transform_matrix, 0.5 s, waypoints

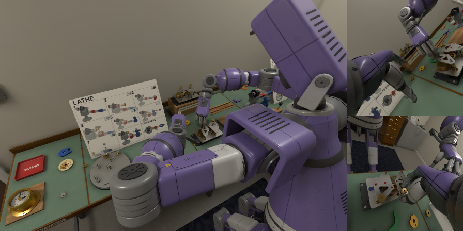R 432 64 76, 0 0 -100, -69 73 0, 20, tips 15 29 124, 24 65 125, 6 65 126, -10 40 65. L 419 216 120, 42 -19 -89, -74 49 -45, 96, tips 15 12 123, 24 -105 124, 6 -106 125, -10 -40 66. Base. Camera -74 507 713, 66 -34 -67, -46 -89 0
right matrix: -0.728 -0.685 -0.002 0.432 -0.685 0.728 -0.002 0.064 0.003 0.000 -1.000 0.076; gripper: 0.020; thumb: 0.015 0.029 0.124; index: 0.024 0.065 0.125; middle: 0.006 0.065 0.126; ring: -0.010 0.040 0.065
left matrix: -0.525 -0.743 0.416 0.419 -0.849 0.493 -0.191 0.216 -0.064 -0.453 -0.889 0.120; gripper: 0.096; thumb: 0.015 0.012 0.123; index: 0.024 -0.105 0.124; middle: 0.006 -0.106 0.125; ring: -0.010 -0.040 0.066
base: 0.000 0.000 0.000

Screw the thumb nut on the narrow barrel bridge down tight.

right matrix: 0.201 -0.980 0.001 0.433 -0.980 -0.201 -0.002 0.066 0.002 0.000 -1.000 0.076; thumb: 0.014 0.029 0.124; index: 0.024 0.064 0.125; middle: 0.006 0.064 0.125; ring: -0.010 0.040 0.066
left matrix: -0.516 -0.748 0.417 0.419 -0.854 0.485 -0.187 0.216 -0.063 -0.453 -0.889 0.120; index: 0.024 -0.106 0.124; middle: 0.005 -0.106 0.125
base: -0.001 0.000 0.000
